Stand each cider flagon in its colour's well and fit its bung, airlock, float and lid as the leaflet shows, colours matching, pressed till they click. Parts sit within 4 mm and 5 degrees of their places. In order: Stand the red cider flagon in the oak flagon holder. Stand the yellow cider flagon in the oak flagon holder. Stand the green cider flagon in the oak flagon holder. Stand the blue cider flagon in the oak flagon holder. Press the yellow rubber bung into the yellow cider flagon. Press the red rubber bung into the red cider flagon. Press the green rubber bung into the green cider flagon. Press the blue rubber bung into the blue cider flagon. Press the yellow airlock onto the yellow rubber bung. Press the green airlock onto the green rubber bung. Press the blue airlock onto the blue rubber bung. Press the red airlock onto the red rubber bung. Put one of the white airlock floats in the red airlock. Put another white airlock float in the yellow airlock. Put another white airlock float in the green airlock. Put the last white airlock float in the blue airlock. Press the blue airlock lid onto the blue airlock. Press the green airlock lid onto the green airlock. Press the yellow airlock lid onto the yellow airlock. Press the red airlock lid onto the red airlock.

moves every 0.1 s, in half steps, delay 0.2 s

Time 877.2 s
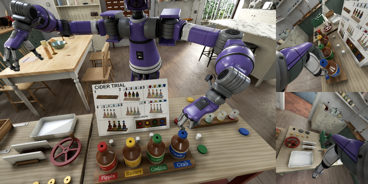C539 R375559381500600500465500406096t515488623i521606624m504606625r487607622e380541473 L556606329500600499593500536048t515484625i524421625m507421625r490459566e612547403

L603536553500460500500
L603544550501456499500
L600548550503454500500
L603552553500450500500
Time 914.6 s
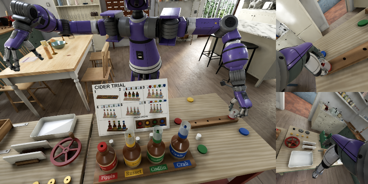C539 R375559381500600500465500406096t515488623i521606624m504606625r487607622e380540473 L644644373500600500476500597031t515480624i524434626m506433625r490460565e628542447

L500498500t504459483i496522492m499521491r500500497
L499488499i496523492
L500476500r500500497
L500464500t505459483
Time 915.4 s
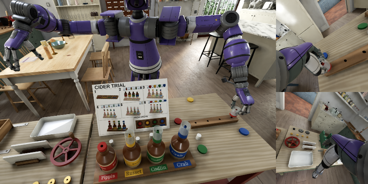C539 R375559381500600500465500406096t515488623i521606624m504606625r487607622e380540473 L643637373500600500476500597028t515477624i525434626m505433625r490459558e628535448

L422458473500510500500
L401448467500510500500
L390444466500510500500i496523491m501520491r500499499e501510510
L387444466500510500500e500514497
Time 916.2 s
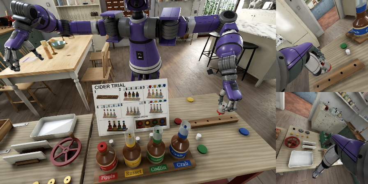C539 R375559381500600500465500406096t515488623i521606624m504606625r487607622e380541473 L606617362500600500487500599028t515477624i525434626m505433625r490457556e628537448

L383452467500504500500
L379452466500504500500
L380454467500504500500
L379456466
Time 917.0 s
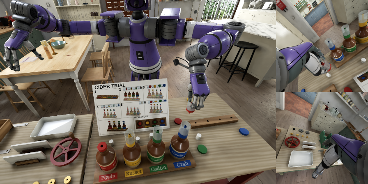C539 R375559381500600500465500406096t515488623i521606624m504606625r487607622e380541473 L556597348500600500494500600028t515477624i525434626m505433625r490457556e617545410

L379466463
L376468460
L375470458499500501500e389490420
L375474456t507459482e386486432
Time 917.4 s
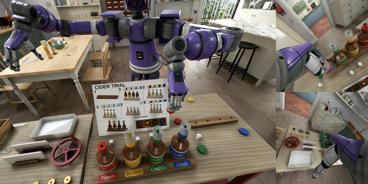C539 R375559381500600500465500406096t515488623i521606624m504606625r487607622e380541473 L530589340501600500494500600028t515477624i525434626m505433625r490457556e597544388

L377476454e380486443
L381484453e379490455
L377486449e373492465
L380496446499500501500e370496477
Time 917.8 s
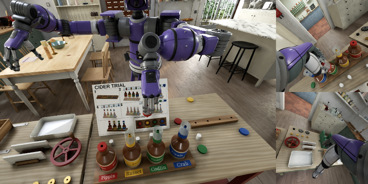C539 R375559381500600500465500406096t515488623i521606624m504606625r487607622e380540473 L504584330500600500493500600028t516477624i525434626m505433625r490457556e572541376

L384502442e370498489
L392518441e371504499
L406528442
L433542452
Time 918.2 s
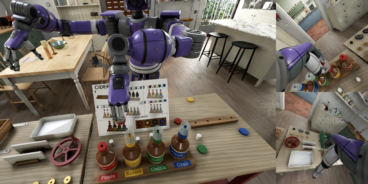C539 R375559381500600500465500406096t515488623i521606624m504606625r487607622e380540473 L479583319500600501493499600028t517477624i525434626m505433625r490457556e544541373

L457550463t504459482i496524490
L479548479
L494536490497502500500
L502522496
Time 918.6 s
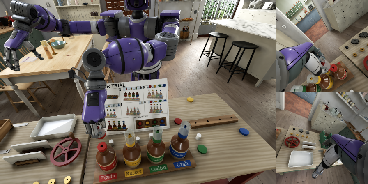C539 R375559381500600500465500406096t515488623i521606624m504606625r487607622e380540473 L466592310500600501493499600028t516477624i525434626m505433625r490457556e527545376

hold
hold
hold
L501506499501500501500
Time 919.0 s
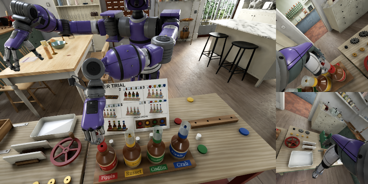C539 R375559381500600500465500406096t515488623i521606624m504606625r487607622e380540473 L465596310500600500494500600028t516477624i525434625m505433625r490457556e528547376

L502512496503500503500
L502514496505500503500
L500514497
L500516497
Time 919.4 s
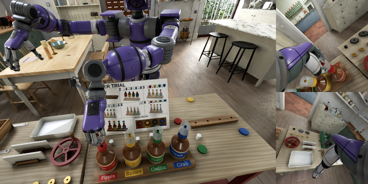C539 R375559381500600500465500406096t515488623i521606624m504606625r487607622e380540473 L466598309499600502494498600028t516477624i525434625m505433625r490457556e527548376

L501518499
L500520500
L500520500
L500520500
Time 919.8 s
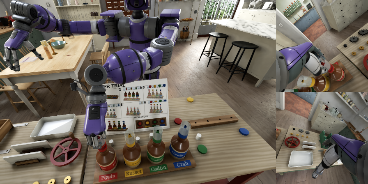C539 R375559381500600500465500406096t515488623i521606624m504606625r487607622e380540473 L466601309499600502494498600028t516477624i525434625m505433625r490457556e527550376

L500518500
L500518500
L500518500
L500522500
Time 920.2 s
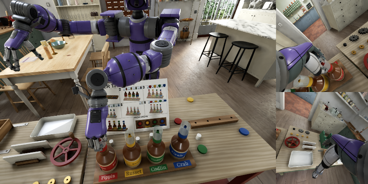C539 R375559381500600500465500406096t515488623i521606624m504606625r487607622e380540473 L465605309499600502494498600028t516477624i525435625m505434625r490457556e526551377

L500528500
Lm500518493
L501522501t504458482i496520492m500519492
L501514501
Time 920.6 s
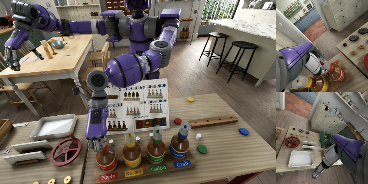C539 R375559382500600500465500406096t515488623i521606624m504606625r487607622e380540473 L465605309498600502494498600028t516478624i525435625m505434624r490457556e526552377

L501506501
L501500501
L500496500
L500496500
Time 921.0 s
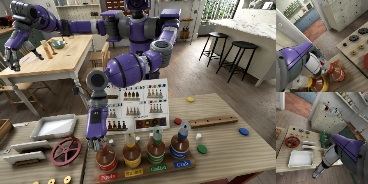C539 R375559381500600500465500406096t515488623i521606624m504606625r487607622e380540473 L465605309499600502494498600028t515477624i525434625m505434625r490457556e526552377

hold
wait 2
L501500501t503467489i497516495m500515494
L501502501t501488498i499506499m500505499
Lt500501500i500499500m500499500
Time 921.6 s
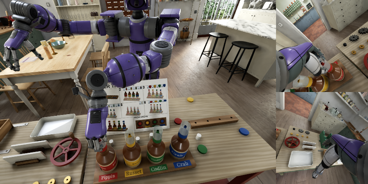C539 R375559381500600500465500406096t515488623i521606624m504606625r487607622e380540473 L465605309499600502494498600029t515477624i525434625m505434625r490457556e527552377

Lt500501500
L500504500t500501500i500498500m500499500
L500500500t500502500i500498500m500498500
L500490500t500505500i500495500m500494500r500501502
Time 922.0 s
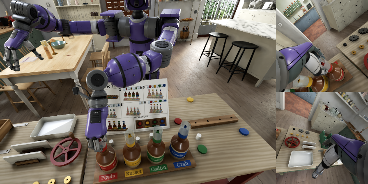C539 R375559381500600500465500406096t515488623i521606624m504606625r487607622e380540473 L465605309499600502494498600033t516480624i525432625m505432625r490457556e526552377

L500476500t500508500i499490500m501487500r500501505e504482496
L500460500t500505500i499491500m501491500r500501505e506472495
L500448503t500494500i499502500m501504500r500502508
L492444509500504500500t500491499m500505499
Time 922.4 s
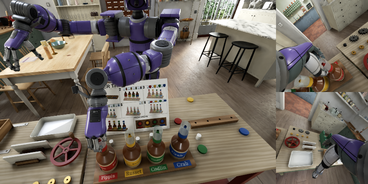C539 R375559381500600500465500406096t515488623i521606624m504606625r487607622e380540473 L465602309499600502494498600048t515486624i524424626m506422625r490458559e527549376

L482454524500510500500t501479496i499512498m500510498r500500501
L470478548499520499500t500497500i500502500m500502500r500500501
L462500569499530499500t500493499i500505499m500504499r500499500
L470532580499540499500t499507502i500497501m500499501r500500502
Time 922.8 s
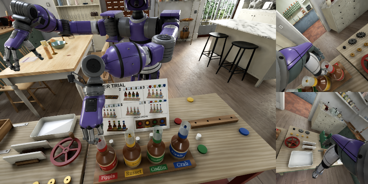C539 R375559381500600500465500406096t515488623i521606624m504606625r487607622e380540473 L463592312499600502499498600027t516472623i523432625m506429624r490460565e529545375

L485556580500546500500r500500501
L507584568500550500500e568542493
L524600554500550500500e572546497
L532614536501550501500e565554504
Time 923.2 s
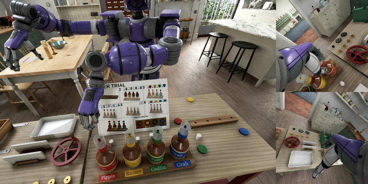C539 R375559381500600500465500406096t515488623i521606624m504606625r487607622e380540473 L458599328500600500528500596033t515477624i523430625m506429625r490460566e540551374

L531620523501548501500e553558509
L522616510500542500500e532552512
L512608505500536500500
L501588501500530500500
